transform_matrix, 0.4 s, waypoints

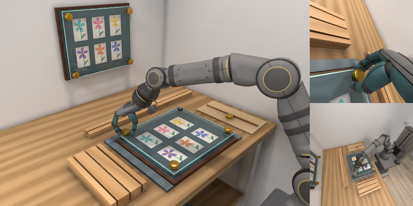R 579 167 48, 0 -2 -100, 78 63 -1, 26, tips 10 19 104, 19 58 105, 6 58 105. Base. Camera 12 585 511, 64 -62 -45, -68 -73 2
matrix: -0.632 0.775 -0.004 0.579 0.775 0.631 -0.018 0.167 -0.011 -0.015 -1.000 0.048; gripper: 0.026; thumb: 0.010 0.019 0.104; index: 0.019 0.058 0.105; middle: 0.006 0.058 0.105
base: 0.000 0.000 0.000

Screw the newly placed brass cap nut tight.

matrix: -1.000 0.020 0.002 0.581 0.020 1.000 -0.006 0.167 -0.002 -0.006 -1.000 0.049; thumb: 0.011 0.020 0.104; index: 0.019 0.057 0.105; middle: 0.005 0.059 0.105
